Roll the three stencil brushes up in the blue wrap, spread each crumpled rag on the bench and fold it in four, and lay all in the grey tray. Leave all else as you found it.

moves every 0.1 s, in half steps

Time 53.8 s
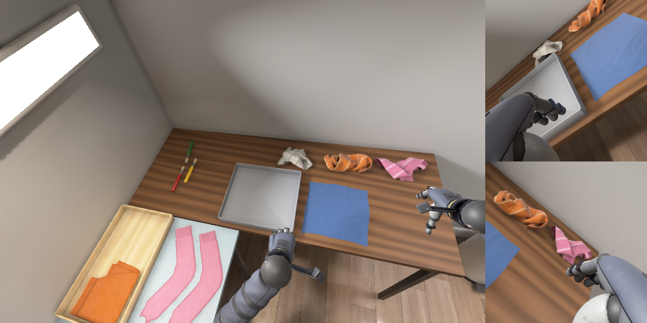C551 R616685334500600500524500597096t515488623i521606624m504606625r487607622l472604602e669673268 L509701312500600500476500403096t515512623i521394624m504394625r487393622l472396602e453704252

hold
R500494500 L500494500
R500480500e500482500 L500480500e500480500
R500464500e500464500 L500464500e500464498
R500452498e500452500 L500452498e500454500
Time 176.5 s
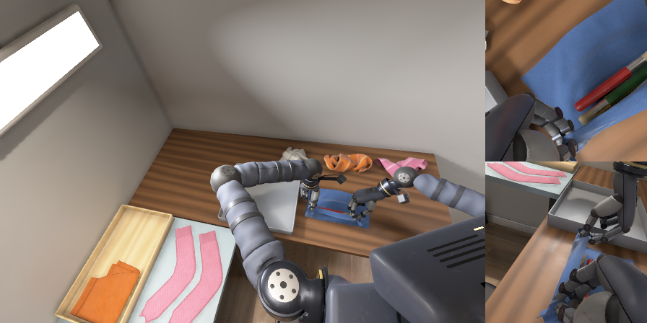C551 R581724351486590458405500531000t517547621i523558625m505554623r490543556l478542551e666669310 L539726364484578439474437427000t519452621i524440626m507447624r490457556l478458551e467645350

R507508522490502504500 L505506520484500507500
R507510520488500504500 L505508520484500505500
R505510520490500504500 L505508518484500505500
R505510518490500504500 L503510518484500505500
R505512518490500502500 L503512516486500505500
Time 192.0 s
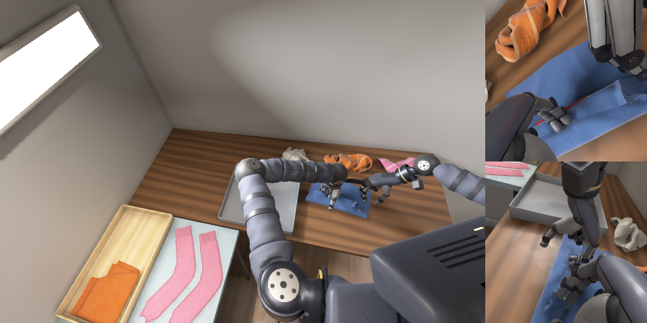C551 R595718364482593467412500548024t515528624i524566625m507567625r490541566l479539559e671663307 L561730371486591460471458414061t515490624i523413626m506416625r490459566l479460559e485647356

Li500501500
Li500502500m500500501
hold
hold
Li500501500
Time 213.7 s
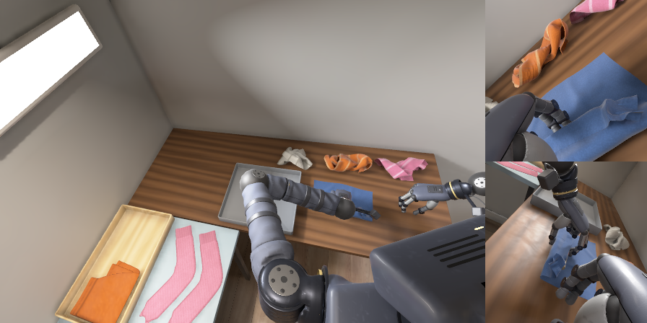C551 R625716351480597488409486540024t515528624i524566625m507567625r490541566l479539559e688661279 L571736366501600502467502406044t515483624i524424625m506424625r490457556l478458551e487660355

R520494505496500496500 L513500472500490500500e526508503
R518496505496500496500 L513500470500492500500e528506503
R518496507496500498500 L511500472500492502500
R518496507496500498500 L511500472500490502500
R516498507 L511500472500490500500
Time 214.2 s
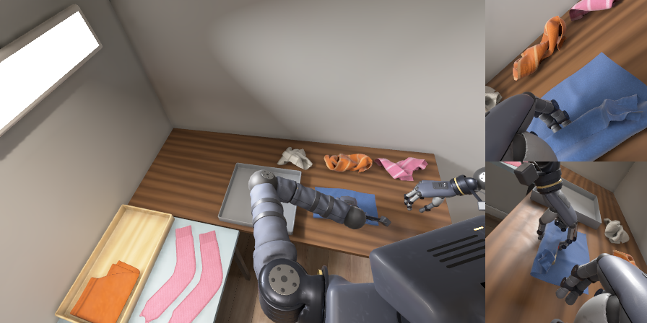C551 R630715353483597485409490540024t515528624i524566625m507567625r490541566l479539559e688660280 L575736359500600502475502403044t515483624i524424625m506424625r490457556l478458551e493662356

R514500507498498496500 L509500474500492500500
R512500506 L505502478
R508500506 L503504484500498500500
R504498502 L500502492
hold
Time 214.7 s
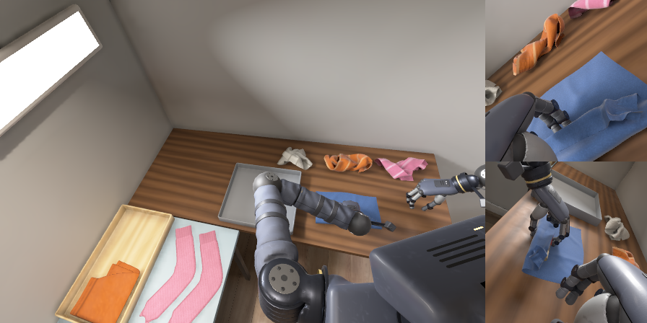C551 R632715354484597484408491539024t515528624i524566625m507567625r490541566l479539559e688660281 L576737355500600502479502402044t515483624i524424625m506424625r490457556l478458551e497665355

hold
R500500500
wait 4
Lt501481496i499509498m500508498r500500501l500501501
Lt500493499i500501500m500500499r500501502l500500503
Lt500506500i500493500m500492500r500502505l501502504
Lt500510500i500491500m500491500r500502508l501502507
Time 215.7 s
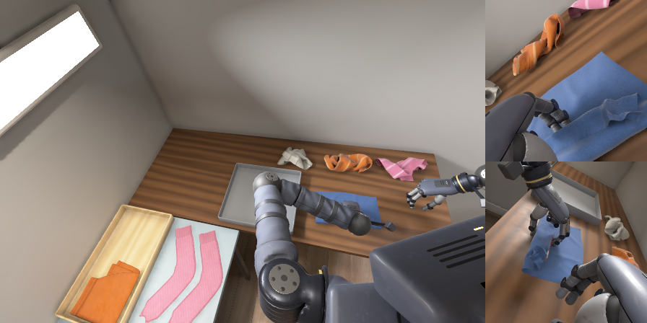C551 R632715354484597484408491539024t515528624i524566625m507567625r490541566l479539559e688660281 L576736355500600502478502402047t515483624i524421625m506421625r490458559l478459553e497665355

Lt500511500i500491500m500491501
Lt500506500i500495500m500496500r500501505
Li500499500r500500502l500500502
Lr500500501
Lt500499500
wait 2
L500492500
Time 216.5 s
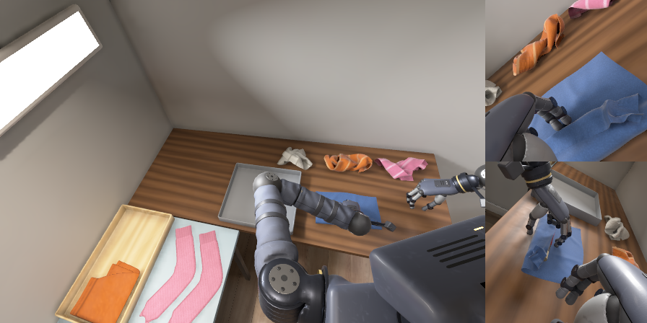C551 R632715354484597484408491539024t515528624i524566625m507567625r490541566l479539559e688660281 L576736355500600502478502402064t515493624i524414625m506413625r490460566l478461560e497665355

L500482500
L500472500
L498466500e498476506
L498464500
L498466500
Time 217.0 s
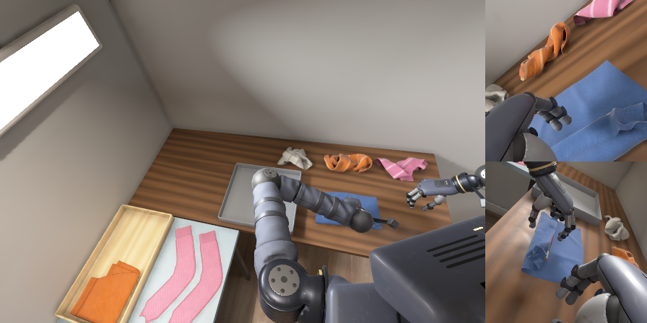C551 R632715354484597484408491539024t515528624i524566625m507567625r490541566l479539559e688660281 L576729355500600502478502402064t515493624i524414625m506413625r490460566l478461560e496661356

L498472500500502500500
L496476502500508500500
L494480504500518502500
L490482508502528502500
L485484513502532502500e460468499
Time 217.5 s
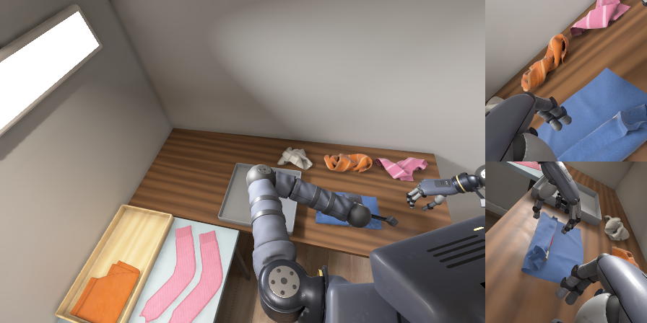C551 R632715354484597484408491539024t515528624i524566625m507567625r490541566l479539559e688660281 L574723356499600503467502406064t515493624i524414625m506413625r490460566l478461560e491656357

L481484517502534502500e454464496
L477486521502534504500
L473488523502532504500
L473488525502532502500
L471488527502532502500
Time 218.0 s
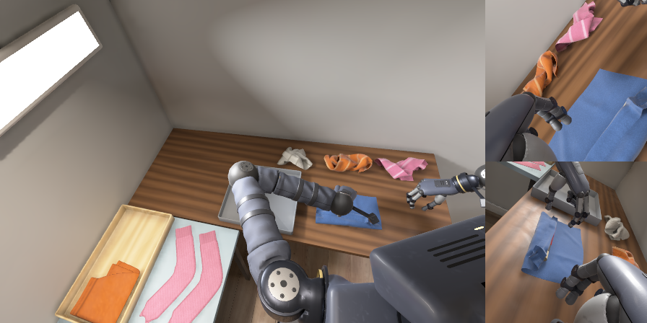C551 R632715354484597484408491539024t515528624i524566625m507567625r490541566l479539559e688660281 L568719361498600505440502420064t515493624i524414625m506413625r490460566l478461560e478647355

L471490529502532502500
Re500500500 L473492529502534502500e459466484
L475494527502534504500
L479496525502532504500
L481498523504532502500
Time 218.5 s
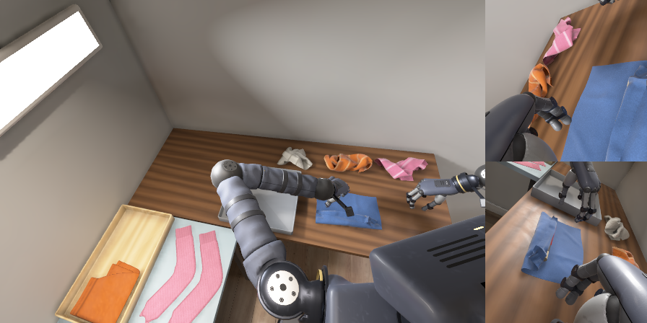C551 R632715354484597484408491539024t515528624i524566625m507567625r490541566l479539559e688660281 L561718369496600508418501442064t515493624i524414625m506413625r490460566l478461560e468639351

L483498521506532500500
L485500519506532502500
L487502518506532502500
L487502518508532502500
L485502519508532500500e498482496
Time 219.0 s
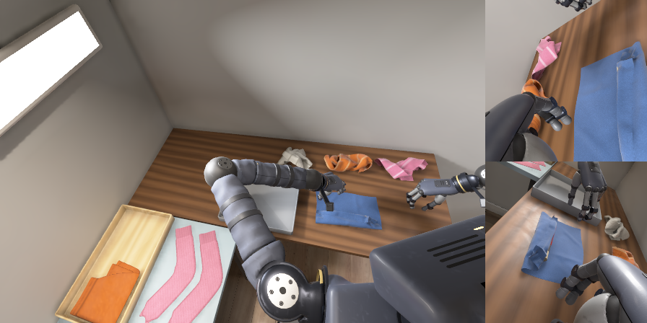C551 R632715354484597484408491539024t515528624i524566625m507567625r490541566l479539559e688660281 L557718374498599514405503469064t515493624i524414625m506413625r490460566l478461560e465633349

L487502520508534500500e494490496
L487502520508534502500e498494498
R500500500 L489504520508532502500e494502498
L491504520508532502500e490522498
L491508518508534500500
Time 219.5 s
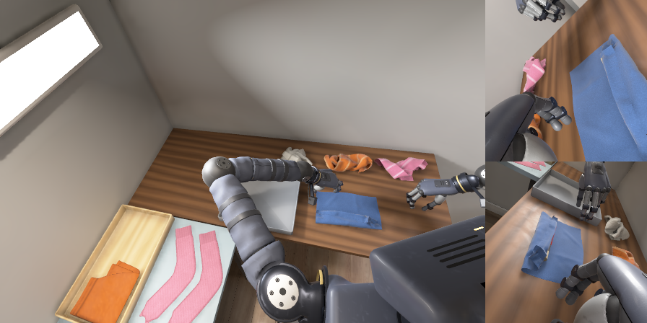C551 R632715354484597484408491539024t515528624i524566625m507567625r490541566l479539559e688660281 L554718380502598521400502498064t515493624i524414625m506413625r490460566l478461560e464633348

L491508516508532500500
L491508514506526500500
L496504510504520500500
L498502506
hold
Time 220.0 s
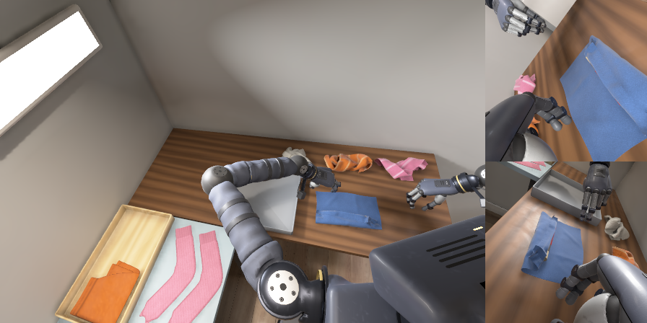C551 R632715354484597484408492539024t515528624i524566625m507567625r490541566l479539559e688660281 L553720383507597525402502519064t515493624i524414625m506413625r490460566l478461560e461642347

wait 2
Lt500501500i500499500m500501500
Lt500505501i498494501m499512498
Lt500512500i495488500m499533481
Lt500516499i494484499m500538463
Lt500514498i494489498m501528458
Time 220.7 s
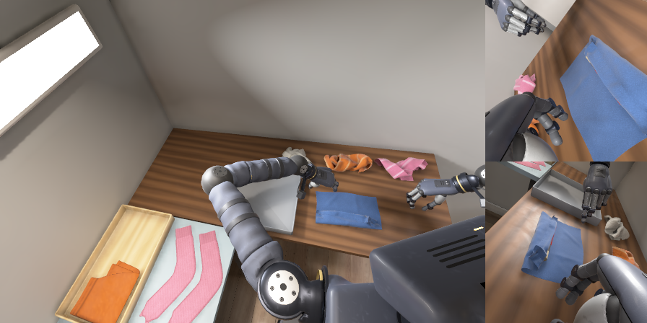C551 R632715354484597484408492539024t515528624i524566625m507567625r490541566l479539559e688660281 L553720383507597525402502519066t515504625i519401626m505445606r490460566l478461560e461642347

Li496493498
hold
Lm500501494
Lm500500495
Lm500500497
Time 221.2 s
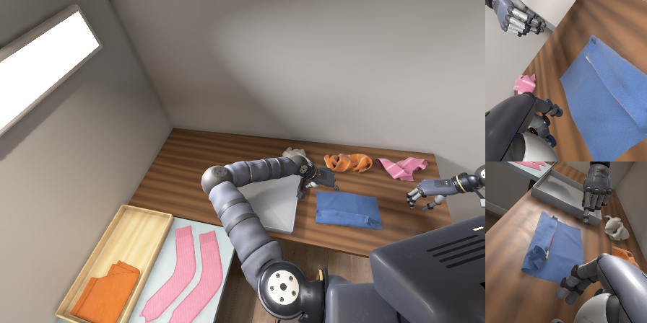C551 R632715354484597484408492539024t515528624i524566625m507567625r490541566l479539559e688660281 L553720383507597525402502519071t515512623i515394624m506457575r490460566l478461560e461642347

hold
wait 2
Rt500495501i500506502m499496498
Rt500484502i498519503m499484486
Rt500471501i497527501m499479469
Rt501467498i494529497m500482460
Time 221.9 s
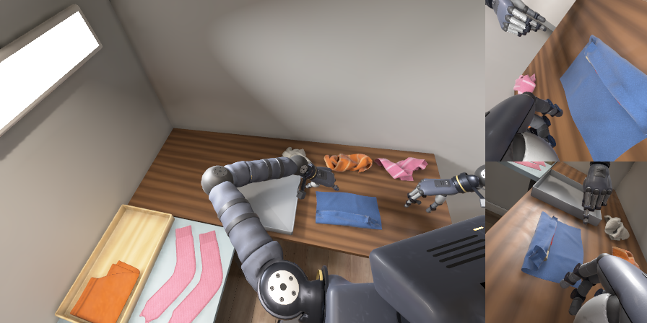C551 R632715354484597484408492539040t514512626i522584628m505550610r490541566l479539559e688660281 L553720383507597525402502519072t515512623i515394624m506457575r490460566l478461560e461642347

Rt501475497i495521496m501494466
Ri495512497m501499481
hold
Rm500500497
hold
Rm500500499
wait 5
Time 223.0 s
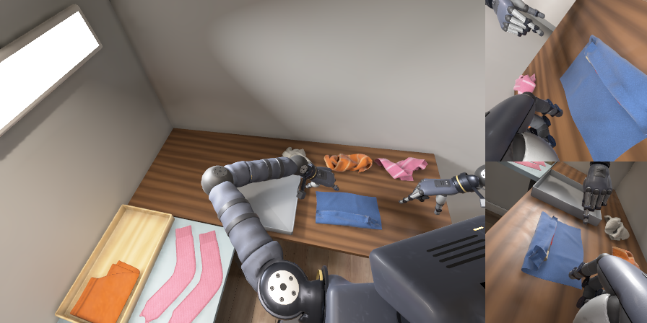C551 R632715354484597484408492539071t516488623i515604624m506544574r490541566l479539559e688660281 L553720383507597525402502519072t515512623i515394624m506457575r490460566l478461560e461642347

R494500506t500501501i500501500 L502500500498502502500t500499500i500501500
R488500512t500504501i500499500 L504502502496502502500t500496501i500504501
R479500517500498500500i500498501 L506504504492500502500t500497501i500503501
R475500523500496498500t500505501i500497501 L506504506488498502500t500495501i500504501
R473502525498494498500t500504502i500494502e483498539 L508504506488500502500i500503501
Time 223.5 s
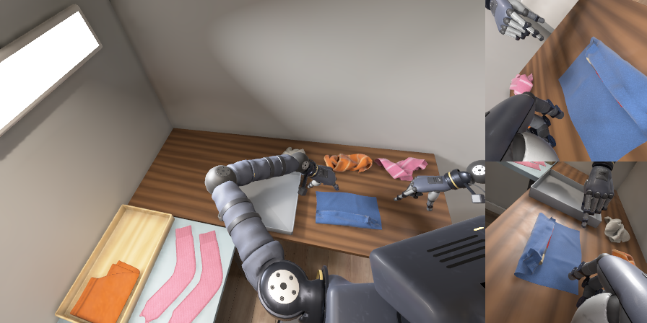C551 R628715358485598484408492538066t516492624i516602625m506544574r490541566l479539559e686661286 L554721384505598518402502519064t515507624i515399625m506457575r490460566l478461560e463643349

R473504523498494498500t500509502i500489502m500500498r500500498l500500499 L508504506488500504500t500495501i500505501
R475504523500496498500t499503500i499496500m500499500r500499500l500499500 L508504506488500504500t500496501i500507501m500500499
R475504523500496498500i499499499r500500501 L508506504488500502500t500497500i500504500
R475504521500496498500i500501499m500500501r500500501 L506506504488500502500t500497500i500502500
R475506521500494498500t500503499i500497500 L506506506488500504500t500498499i500503499
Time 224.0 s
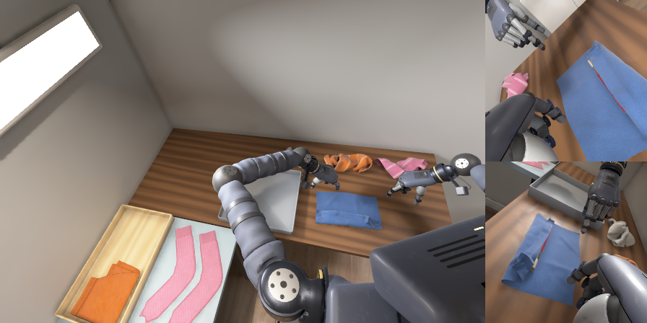C551 R621716364488598482406494534057t515497625i515595626m506543574r490540566l478539559e681661295 L556722385503600507402502519056t515502625i515405626m506457574r490460566l478461560e468646351

R477506521t501500500i500495500 L506506506488500504500t500497500i500503500m500500501
R477508519500496498500t500511502i500486501m500500497r500500497l501501498 L506506506488500502500t500497500i500504500
R479508519500496498500t500503500i500497500m500500501r500500501l501500500 L506506506488498502500t500496500i500503500e522508509
R477508519500494498500t500505499i500498499m500500501r500500501 L504508504488498504500i500505500
R479508519t500503498 L504508506488500504500t500497500
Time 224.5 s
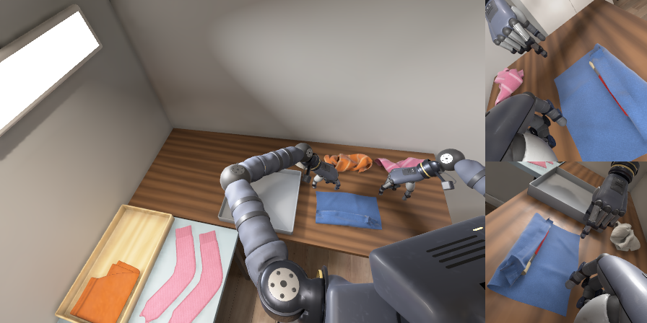C551 R615719370490598481404496529046t515504625i515587625m506543574r490540566l479539559e675663302 L557724386501600495402501518047t515497625i515412625m506457575r490460566l478461560e473649353

R479508517500496498500t500502500i500494500m500500499r500500499 L506508506488500502500t500497500i500505500
R479510515500496498500t500501500i500497500m500500499r499500500 L504508504488500502500t500496500
R479510515500494498500t500504500i500496500m501500500r500500501 L504508504488500502500i500505500
R479510515t500502500i500498500m500500501r500500501e479496523 L502510504488500504500t500497500
R479510515498496498500t500506500i500496500e477498523 L502510504488500504500t500493500i500505500
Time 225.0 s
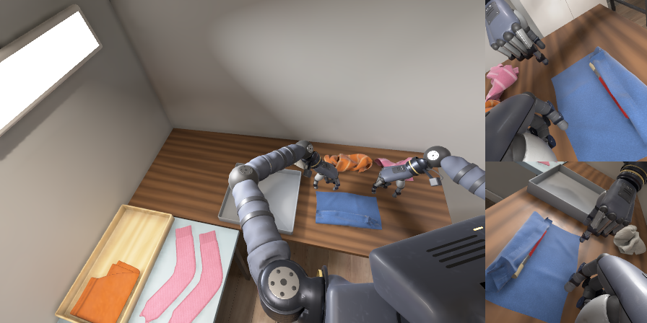C551 R610721374492598481403497526039t515508625i515581625m506543574r490540566l479539559e669664308 L558726387499599484402502518040t515492625i516418625m506457575r490460566l478461560e479652354

R481510515500496498500t500503500e477502521 L502508504490500502500t500498500i500503500m500500499
R483514513500496500500t500507500i500495500 L502510504492500502500t500493499i500509499m500500497r500500498l501500498
R483514513500498500500t500503500 L502510504t500497500i500503500m500500499r500501500l501500500
R484518511t500503500i500495500 L500510502t500496500i500504500m500500501r500500501
R484522511t500503500i500497500 L500510502t500496500r500500501
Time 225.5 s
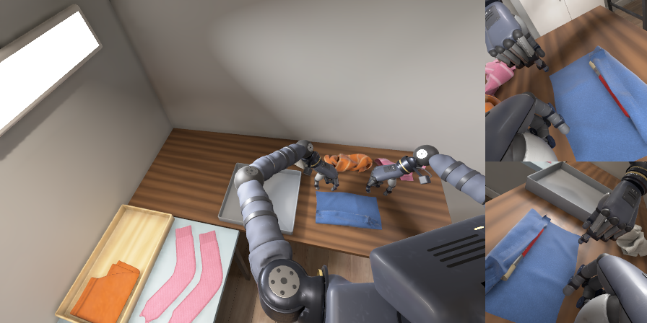C551 R606725377493598480403498523031t515514625i515576625m506543575r490540566l479539559e663666313 L559729388498598479402502518030t515486624i515425625m506457573r490460566l479461559e483655355

R484524511t500504500i500496500 L500512502t500496500i500504500
R486526511t500505500i500497500 L502512502t500496500
R486528509t500505500i500496500 L500512502t500496500i500503500
R490524508t500505500 L500510502t500495500
R492514506t500507499i500493499m500500499r500500499l500501500 L500508502t500499500
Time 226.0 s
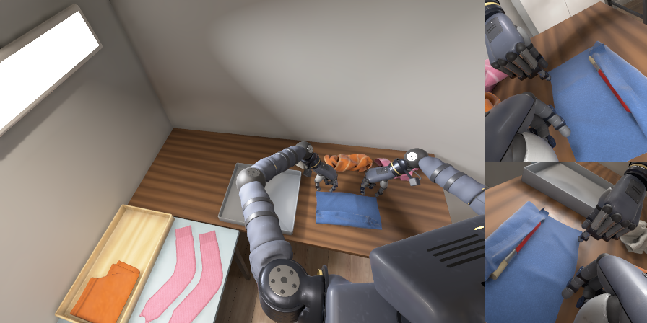C551 R602732380493598480403498523021t515521625i515570625m506543575r490540566l479539559e658669316 L559732389498598479402502518021t515479624i516429625m506457574r490460566l479461560e484657355

R496506502t500512497i501488497m500500497r500500497l500500498 Lt500494499i500507499m500500499r500500499l500500499
Rt500501500i500501500m500501500r500500499l500501500 Lt499498500i499501500m500499500r499500500l500501500
Rm500500501r500500501l500500501 Lt500494499i500504499m500500499r500500499l500500499
Lt500501500i500497500m500500501r500500501l500500501
R500502500t500497500
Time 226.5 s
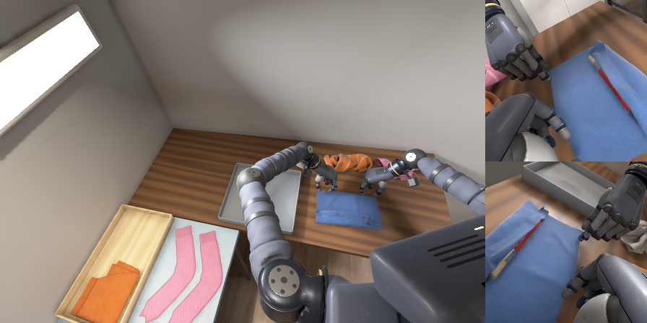C551 R601733380493598480403498523018t515524624i515570625m506544574r490540566l479539560e657670316 L559732389498598479402502518016t515475624i516431625m506457574r490460566l479461559e484657355

R500506500 L500504500
R500508500i500501500 L500510500t500502501i499498501
R500510500t500499500 L500512498
R500510500t500499500i500502500 L500510500t500501500
R500512498 L500510500
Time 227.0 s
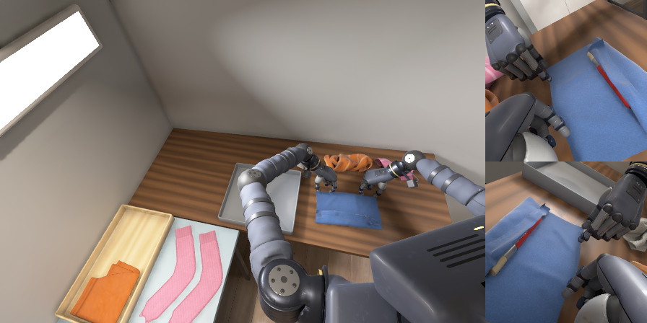C551 R601735380493598480403498523020t515522624i516572625m506543574r490540566l479539560e656671316 L559735389498598479402502518020t515478624i515428626m506457574r490460567l479461560e485659355

R500510498 L500510500
hold
L500502500
R500500500
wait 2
R500504500 L500504498
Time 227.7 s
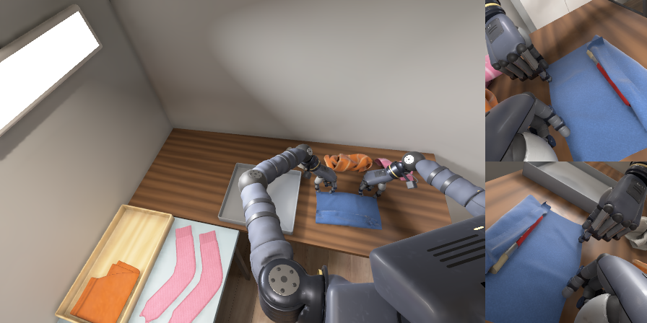C551 R601736380493598480403498523021t515522624i515572625m506543574r490540566l479539560e656672316 L559736389498598479402502518020t515478624i515428626m506457574r490460567l479461560e486660355

R500506498 L498506498
R500508498 L498508498
R500508498 L500508498
R500510498 L500508498
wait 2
R500508498 Li500502499
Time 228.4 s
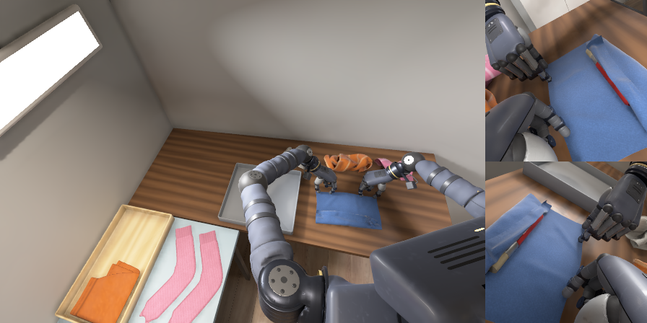C551 R601737380494598481403498523021t515522624i515572625m506543574r490540566l479539560e656672316 L559737388498598480402501518020t515478624i515429626m506457574r490460567l479461560e486660355

Rt501506499i500494499m500500499r500500499l500500499 L500510498t500498500
R498508500t501514497i501486497m500500497r500500497l501500497 L502510498t500497501i500503500
R496508500t502523494i502478494 L504508498t501493499i501507499m500500499r500500499l500500499
Rt502521494i503481494m500500497r500500497l501501497 Lt501484496i502515496m500500497r500500497l500500497
R496504502t501510498i501492498m500500497r500500497l501500497 L504508498t502472492i503525492l501500497
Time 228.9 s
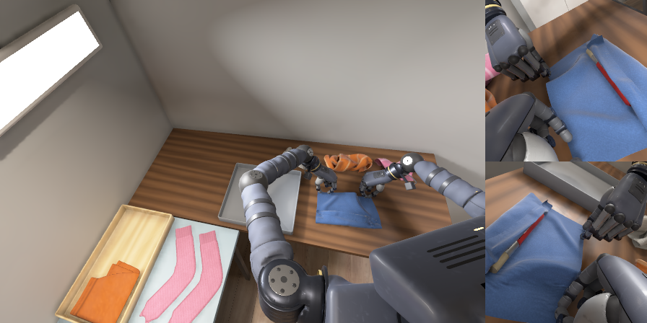C551 R601738380493598480403498523000t516541619i517553620m506543571r490540563l479539557e655673316 L559737388497598480402501518011t516473623i516437624m506457573r490460565l478461559e486660355

R496502502t500499502i500502502m500500497r500500497l500500498 L504506496t501480494i502517494m500500497r500500497
R496504500t498486505i497513505m500499503r500501503l500500502 L504502496t501488497i502509497m500500497r500500497l501499497
R496508498t499488505i498511504m500500505r500500505l500500505 L504502498t500496500i500503500m500500497r500500497
R496510498t499495503i499504502m500500504r500500503l500500503 L504506500t499511504i498487505m500500504r500500503l500500503
R498512498t500498501i500500501m500501498r500501498l500500499 L504508500t499511504i498488504
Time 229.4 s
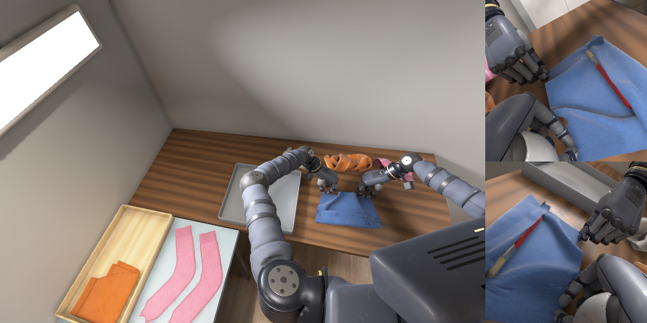C551 R599737380493598481403498523000t516538623i516559624m506543573r490540565l479539559e655673316 L560737388498598480402502518000t516460621i517445623m506457572r490460563l479460557e487661355

R498514500m500500497r500500497 L504510498i499491503r500499503
R498512500t500500501m500500497r500500497l500500497 L502512498t499508503i499493502r500500502
R496512500i500499500m500500497r500500497 L502512500t499501501i499500500m500500499r500499500
R496510500t500503500i500498499l500501498 L502512500t500494499i501507498m500500497r500500497l500500498
R494512500t500508498i501493498m500500497r500501498l500501498 L502512500t501486495i503515495
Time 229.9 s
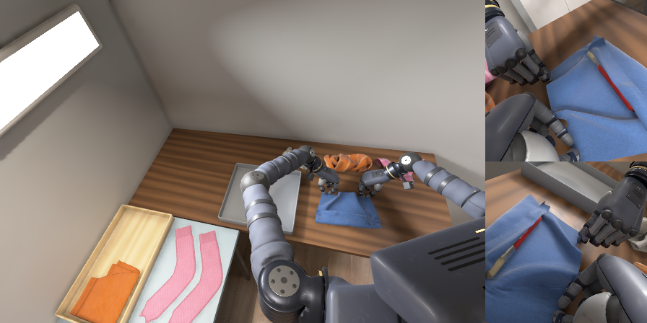C551 R599737380493598481403498524000t516537624i517556624m507544569r490541561l478540555e654673316 L561737388498598480402502518000t516463623i516443624m506457573r490459565l479461559e487661355

R494512500t500510497i501491497m500500497r500501498l501501498 L504512498t502479491i504520491m500500497r500500497l501500497
R494510502t501513495i502489496m500500497r500501497l501501498 L506508498t501481491i503518491m500500497r500500497
R500502502500500500500m500500497l500501498 L500502502t501482492i503516492m500500497l501499498
Rm500501498r499501498 Lm500500497r500500497l500500498
Rt500511496m500501498r499501498l500501499 Li503517492m500500497l500500498
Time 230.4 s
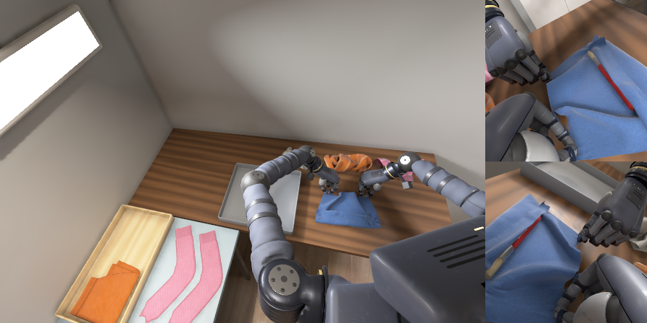C551 R599737381493598481403498524000t517542622i518552623m507544564r490542557l478541552e654673317 L561737388498598479402502518000t517457621i517448623m506456568r490460560l479460555e487661355

Lt501482492m500500497r500499497l500500498
Rr500501499l500500499 Li503518491m500500497l500499498
Rt501509497i501492497 Lt501485494i502516493m500500497r500499498l500499498
R500500500t501511496i501489496 Lt501483492i502518491m500499498r499499498l500499498
R500498500t502521490i503480490 L500498500t502480490i504521489m500499498
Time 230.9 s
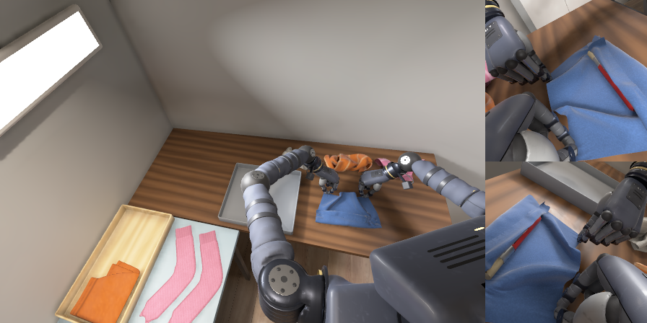C551 R599737380493598481403498523000t516542622i517552624m507545563r490543556l478542551e654673317 L561737388498598479402502518000t517456622i517447623m507456563r490458557l478459552e487661355

R500494500t502524489i504478488 L500496500t502478490i504522489r499499499l500499499
R500490498t502516493i503485493 L500490498t502482492i504519491r500498499
R498486496t502518492i503482492 L500486496t501490496i502511495
R498486496t500499502i500502502m500499511r500497510l501497509 L500486496t501486494i503515493
Ri500501502 L498492498t499501502i500499502m500501512r500503510l501503509
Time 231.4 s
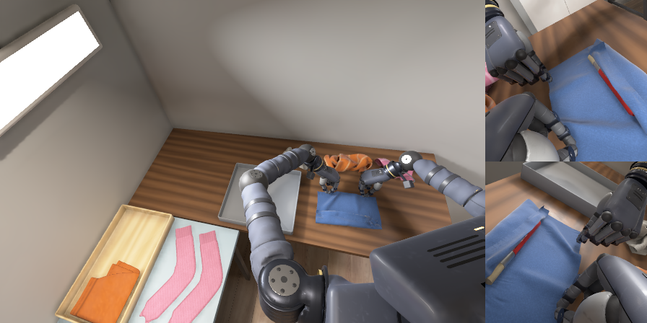C551 R598734380493598481403498523000t515542624i517554625m507543569r490541561l479539555e656672316 L561735387498598479402501518000t516457622i520447624m507455563r490457556l478458551e486660355

R500498500t500501501i500499501
Rt501506498i501493498r500500502l500500502 L500500500i496500501
Rt501515494i502485494m500500499r500500499l500501499 L500500500t499503500i499501500r500500502l500500502
Rt501511496i502488495 Lt500503500i500499500r500500501
Rt501504498i501496498m499500500r500501500 Lt500503500i500498500
